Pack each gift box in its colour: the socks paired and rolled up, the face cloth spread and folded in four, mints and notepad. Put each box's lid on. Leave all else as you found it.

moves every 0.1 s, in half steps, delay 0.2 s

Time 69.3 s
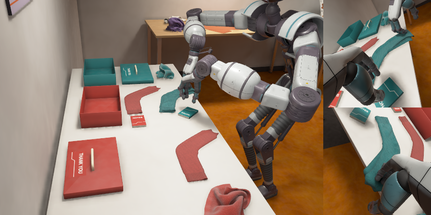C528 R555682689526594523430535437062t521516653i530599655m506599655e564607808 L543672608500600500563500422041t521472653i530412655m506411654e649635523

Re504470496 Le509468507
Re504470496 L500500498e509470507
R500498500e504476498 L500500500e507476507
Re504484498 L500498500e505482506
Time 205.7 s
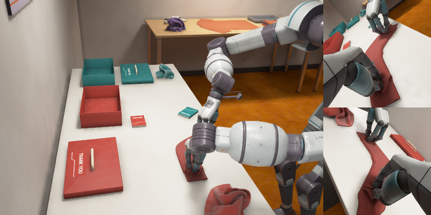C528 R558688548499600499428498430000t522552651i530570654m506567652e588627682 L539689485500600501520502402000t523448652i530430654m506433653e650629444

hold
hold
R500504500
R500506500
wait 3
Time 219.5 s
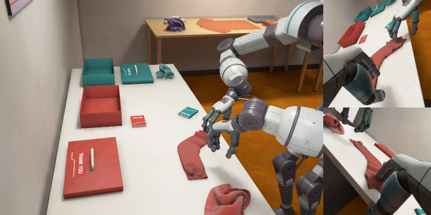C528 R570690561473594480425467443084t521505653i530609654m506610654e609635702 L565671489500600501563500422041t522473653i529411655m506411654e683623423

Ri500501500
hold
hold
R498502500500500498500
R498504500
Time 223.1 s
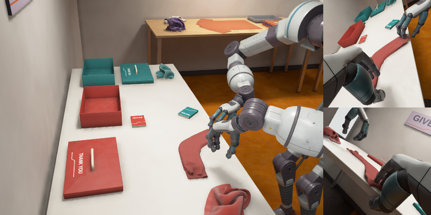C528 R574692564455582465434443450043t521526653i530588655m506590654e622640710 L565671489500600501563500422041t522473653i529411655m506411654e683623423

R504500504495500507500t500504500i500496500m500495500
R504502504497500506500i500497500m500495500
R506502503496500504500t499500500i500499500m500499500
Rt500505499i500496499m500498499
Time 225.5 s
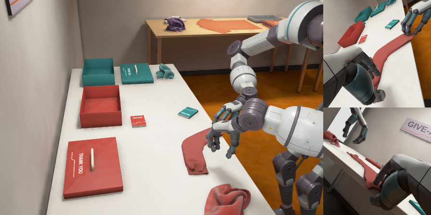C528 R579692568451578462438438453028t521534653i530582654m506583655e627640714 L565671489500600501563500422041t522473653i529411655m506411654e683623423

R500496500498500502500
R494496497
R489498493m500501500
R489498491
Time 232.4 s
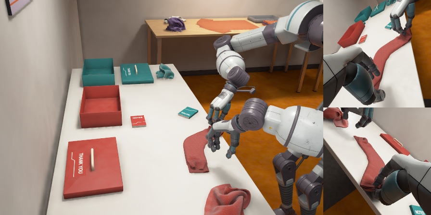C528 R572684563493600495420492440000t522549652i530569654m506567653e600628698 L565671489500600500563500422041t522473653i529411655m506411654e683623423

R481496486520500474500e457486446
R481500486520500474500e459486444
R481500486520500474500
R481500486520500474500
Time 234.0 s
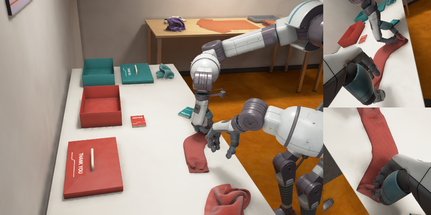C528 R561684554549579537437562452000t522549652i530569654m506567653e578625659 L565671489500600501563500422041t522473653i529411655m506411654e683623423

hold
hold
R496500496
R493500495
R491500495
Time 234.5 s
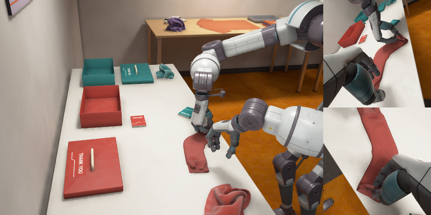C528 R561684555549579537437562452000t522549652i530569654m506567653e578625659 L565671489500600501563500422041t522473653i529411655m506411654e683623423

R491502495
R493500495t500507498i499495499m500499500
Rt499500500i499500500m500503501
R498498498t499494501i500504501m500506501
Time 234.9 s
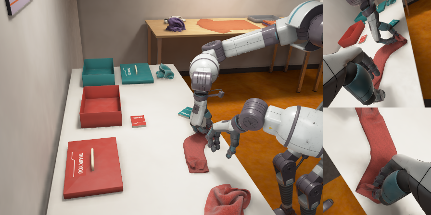C528 R560684554549579537437562453000t522549652i530569654m506567653e577625657 L565671489500600500563500422041t522473653i529411655m506411654e683623423

Rt500495501i500503501m500505501
R498498498t500492501i500506501m500506501
R498498498t500497500i500501500m500502500
R496500496496500504500t500496500i500504500m500504500e498492504
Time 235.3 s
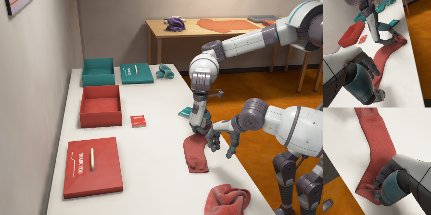C528 R559684553549579537437562452008t521544653i530572655m506572654e577625657 L565671489500600500563500422041t522473653i529411655m506411654e683623423

R491502495495500509500t501500500i500500499m500501500
R489504493493500511500t500497500i500504500m500504500
R491506491493500509500t500499500i500501500m500501500
R491506493493500509500t500495500i500505500m500504500
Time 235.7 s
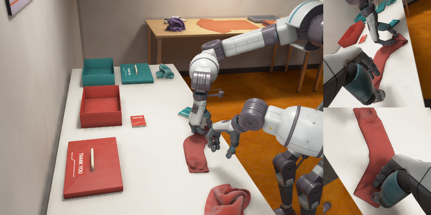C528 R558684552547581535435559451015t521540653i530575655m506575655e577623657 L565671489500600501563500422041t522473653i529411655m506411654e683623423

R489506493491500511500t500498500i500501500m500501500
R491504495489500515500t500496500i500504500m500504500
R493500495488500517500t500499500i500501500m500502500
R493498495486500517500t500497500i500504500m500504500
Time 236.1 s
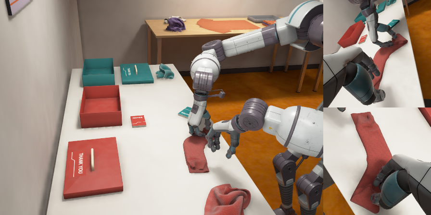C528 R555686550541586531431551448021t521537653i530579654m506578654e578625659 L565671489500600501563500422041t522473653i529411655m506411654e683623423

R495500494486500517500t500499500m500502500
R496500496486500519500t500497500i500504500m500503500
R494500497486500519500i500502500m500501500
R494500497486500517500i500502500m500502500
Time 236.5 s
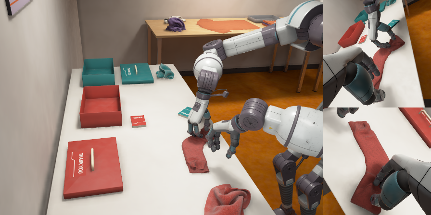C528 R553686549529593522426536444026t521535653i530581654m506582654e580626664 L565671489500600501563500422041t522473653i529411655m506411654e683623423

R496500498486500517500t500498500
R504490502486500519500i500502500m500502500
R515478509486500519500t500498500
R519474514486500517500t500498500i500502500m500502500e518494547
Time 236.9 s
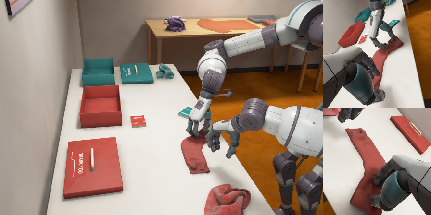C528 R551685547513599510421517441031t521532653i530584654m506584654e584628672 L565671489500600501563500422041t522473653i529411655m506411654e683623423

R519472514486500517500
R517474512486500517500t501498500i500502500m500502500
R515476513486500517500
R511486507
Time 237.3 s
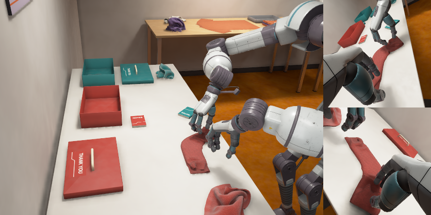C528 R554680549501600501420501440035t521531653i530586654m506586654e587627680 L565671489500600501563500422041t522473653i529411655m506411654e683623423

hold
R498500498500500500500
hold
R500500502t500499500
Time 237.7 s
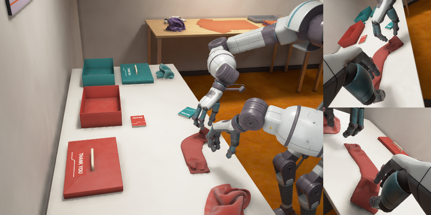C528 R556677551493600495420491440037t522529653i530587654m506587654e591628685 L565671489500600501563500422041t522473653i529411655m506411654e683623423

R506502503496500504500
R512506505495502509500i500501500m500501500
R515508507493502509500
R515508507493502509500t500499500m500501500
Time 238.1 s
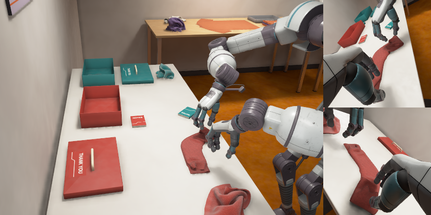C528 R556677551492599494421490440038t522529653i530587654m506587654e591628686 L565671489500600501563500422041t522473653i529411655m506411654e683623423

R513506507493502511500
R515506507493502511500t500499500i500501500m500501500
R515506507493502509500t500499500
R515508507493504509500t500499500m500501500
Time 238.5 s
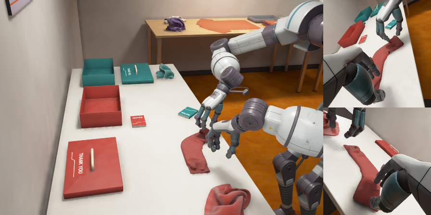C528 R559678552485598489421481442040t521528653i530588654m505588654e595631689 L565671489500600501563500422041t522473653i529411655m506411654e683623423

R515506507493504509500t500499500
R515508507495502509500t500501500i500499500m500499500
R508512503497500506500t500501500e511504509
R504514500m500498500
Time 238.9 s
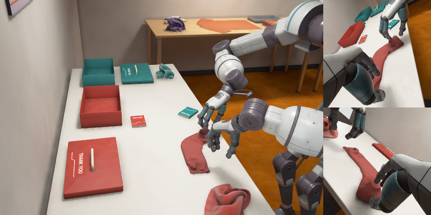C528 R562680553478596484421472445041t521527653i530589654m505589655e600634693 L565671489500600501563500422041t522473653i529411655m506411654e683623423

R500516500t500501500m500499500
R502520500500500500500t500505500i500498500m500498500
R500518500498500502500t500502500
R500516502t500502500i500499500
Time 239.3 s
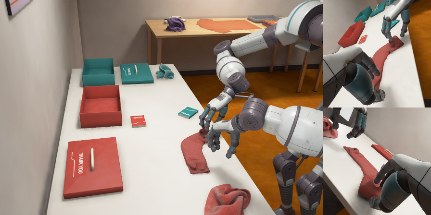C528 R563683554475595482422469446039t521529653i530588654m505587654e602636694 L565671489500600501563500422041t522473653i529411655m506411654e683623423

R500514502t500505499i500496499m500497499
R502514500t500502500i500498500m500497500
R500512498t500502500i500497500m500497500
R498506498502500498500t500499500i500501500m500501500
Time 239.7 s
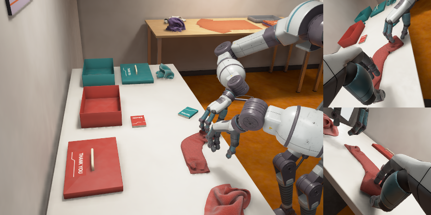C528 R563686554474595482422468446033t522532653i530586654m506585654e603637694 L565671489500600501563500422041t522473653i529411655m506411654e683623423

R496508498504500496500t500503500i500498500m500499500
R496508498503500494500t501505499i500497499m500498499
R496508498503500494500t501508498i500495499m500497499
R496508498504500496500t501508498i500495499m500497499
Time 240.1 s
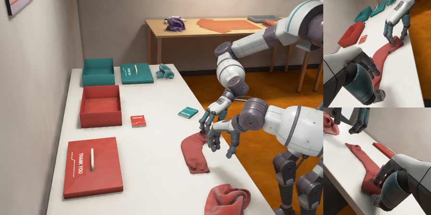C528 R563687554476595483422470446029t521535652i530584654m506584654e603637693 L566671489500600500563500422041t522473653i529411655m506411654e683623423

R496506498502500500500
R498502498498500504500t500503500m500498500
R500500500496500504500t500502500i500498500
R498500500496500504500i500498500m500498500
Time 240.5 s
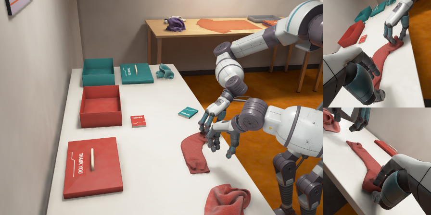C528 R563688553478596485421474445015t522544650i530578653m506580653e602637692 L565671489500600500563500422041t522473653i529411655m506411654e683623423

R498502500496502504500t500502500i500497500m500498500
R498502500496502504500t500502500m500498500
R500502498496500504500t500503500i500497500m500498500
R498502498497500506500m500497500e500500502
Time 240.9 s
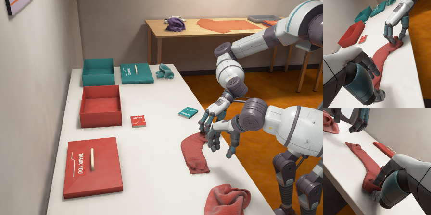C528 R562688553475595482421470446012t522546650i530576653m506578653e603638693 L565671489500600501563500422041t522473653i529411655m506411654e683623423

Rt500503500e500500502
R498502500496500504500i500497499m500497500
R498502498496500504500t500503499i500496499
R498502500496500504500t500503499m500497499
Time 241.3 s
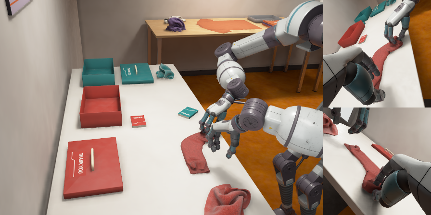C528 R562688553472594480423465447007t522548651i530575653m506576653e604639694 L565671489500600501563500422041t522473653i529411655m506411654e683623423

Rt500503499
R500502500500500502500
hold
hold
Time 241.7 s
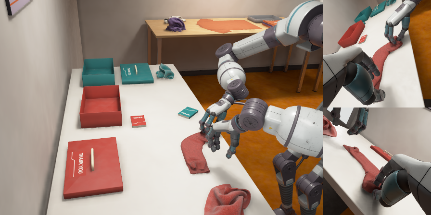C528 R561688553469593478423462448005t522549651i530573653m506574653e605640694 L565671489500600501563500422041t522473653i529411655m506411654e683623423

hold
hold
hold
Ri500497499
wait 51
R494492497505498491500
R489482495510498483500
R487476493514498481500
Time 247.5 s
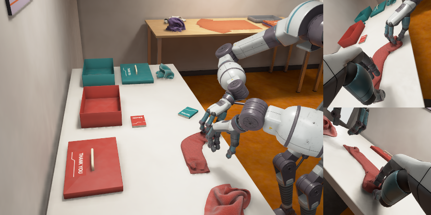C528 R562688553470593479424463447004t522549650i530573653m506574653e605640694 L565671489500600500563500422041t522473653i529411655m506411654e683623423

R489476491514498481500
R489478491514496483500t501503499
R487482491514496483500e461468473
R485484489512496483500
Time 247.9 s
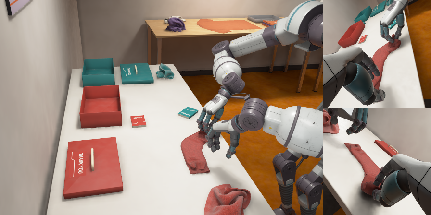C528 R560684552483598488420479443004t522549651i530573653m506573653e598635690 L565671489500600500563500422041t522473653i529411655m506411654e683623423

R483482490512496483500
R483484490512496483500
R485484487512496483500
R483488488514494483500
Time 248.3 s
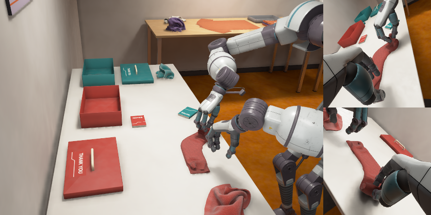C528 R557680550496600497421495439004t522549651i530572653m506573653e591629684 L565671489500600500563500422041t522473653i529411655m506411654e683623423

R481492486514494483500
R481494488514494483500
R481496486514494483500
R479494486514494483500
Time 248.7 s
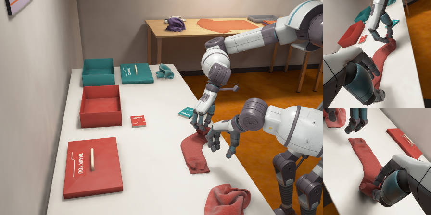C528 R554678547509599507424512437004t522549651i530572653m506573653e584625676 L565671489500600500563500422041t522473653i529411655m506411654e683623423

R481496486514494483500
R480498484515494485500
R482504482515494487500e475484446
R484506479515494487500
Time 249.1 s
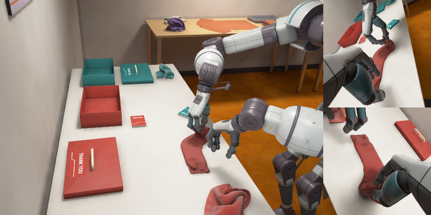C528 R550677545522596519429529435003t522549651i530572653m506573653e579622666 L565671489500600500563500422041t522473653i529411655m506411654e683623423

R482506480515494487500
R482508478515492487500
R482508480515492487500
R486510483513494489500
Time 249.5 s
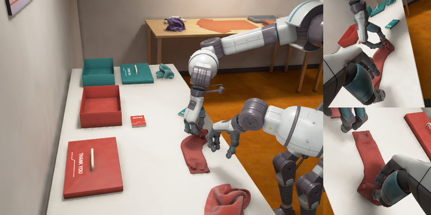C528 R547678541531590530436543436003t522549650i530572653m506573653e574620654 L565671489500600500563500422041t522473653i529411655m506411654e683623423

R489512487509496491500
R491514489507498493500
R491514491508498495500
R493514491507496493500
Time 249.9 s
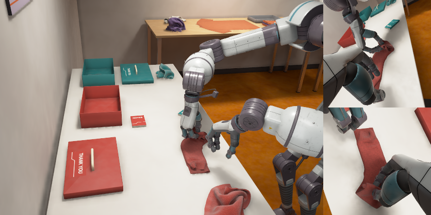C528 R544680538537584540444554438003t522549650i530572653m506573653e572619643 L565671489500600500563500422041t522473653i529411655m506411654e683623423

R493512491507496493500
R495508492
hold
R500500502500500500500
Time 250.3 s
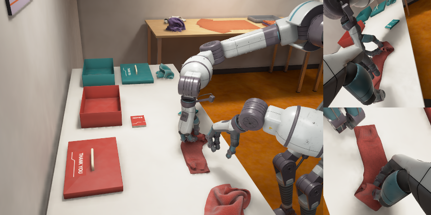C528 R543683536540580545448560439003t522549650i530572653m506573653e571619636 L565671489500600500563500422041t522473653i529411655m506411654e683623423

hold
hold
hold
hold
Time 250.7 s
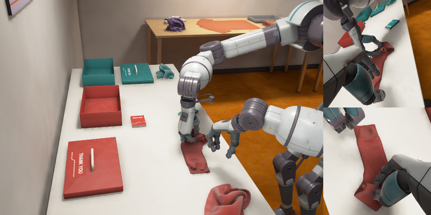C528 R543683536540580545448560440003t522549650i530572653m506573653e571619635 L565671489500600500563500422041t522473653i529411655m506411654e683623423

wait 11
R498500498
R496500496498500502500
R495500494
R496500496498500502500
R498498496
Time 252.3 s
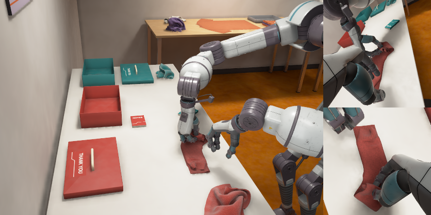C528 R542683536539580545447559439003t522549650i530572653m506573653e571619635 L565671489500600501563500422041t522473653i529411655m506411654e683623423

R498498496498500502500
R498500496t500500501i500499500m500500501
R496500496496500502500t499494502i500503501m500503501
R496500496494500505500t499489503i500506502m500505502
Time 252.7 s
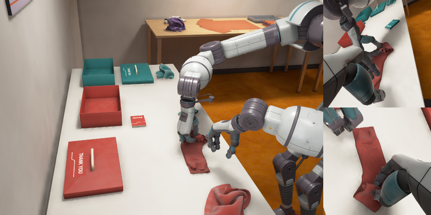C528 R541683535538582544446558439003t522549650i530572653m506573653e571619635 L565671489500600501563500422041t522473653i529411655m506411654e683623423

R498500496491500509500t499491502i500504502m500504501
R498500498489500509500t500492501i500505501m500505501
R498500498489500509500t500498500i500501500m500501500
R498498496489500509500t500496500i500503500m500503500
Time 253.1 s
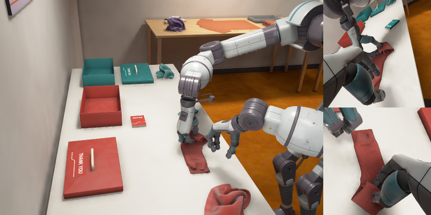C528 R541683534535585540444553436017t521540653i530577655m506577654e572620637 L565671489500600501563500422041t522473653i529411655m506411654e683623423

R498500496489500509500t500499500i500501500m501500500
R498500496489500509500t500496500i500504500m500503500
R498500496489500509500t500499500i500501500m500501500e504500524
R498500498489500509500t500496500i500504500m500504500
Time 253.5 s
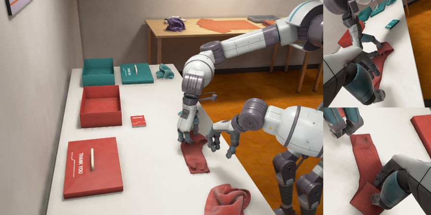C528 R540683533529590533441544432023t521536653i530580655m506580655e573621642 L565671489500600501563500422041t522473653i529411655m506411654e683623423

R496498500489500511500t500499500i500501500m500501500
R502494502485500513500t500496500i500504500m500504500
R505484506481500516500t500499500i500501500m500501500
R507482509479500516500t500496500i500504500m500504500
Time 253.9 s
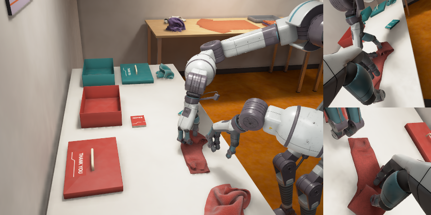C528 R539683532522594525438534429029t521533653i530583655m506583655e574622647 L565671489500600501563500422041t522473653i529411655m506411654e683623423

R509484509479500516500t501499500i499500500m500501500
R509484507479500516500t501496500i500504500m500504500
R507484507481500516500t500499500i500501500m500501500
R507484509481500516500t500496500i500504500m500504500
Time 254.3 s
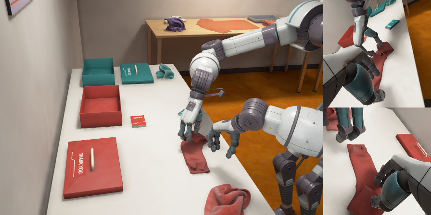C528 R540680533510599511435515426035t521531653i530586655m506586655e577624658 L565671489500600501563500422041t522473653i529411655m506411654e683623423

R509486507481500516500t500494500i500506500m500506500
R505492506489500509500
R500498502496500502500
hold
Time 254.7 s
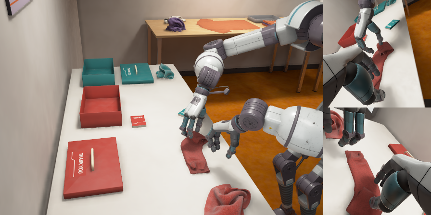C528 R541676534497600497434496425043t521527653i530590655m506590655e582626668 L565671489500600501563501422041t522473653i529411655m506411654e683623423

hold
R507502507496502502500
R516504517495506507500i500499500m500499500
R520506520493506509500e517510531
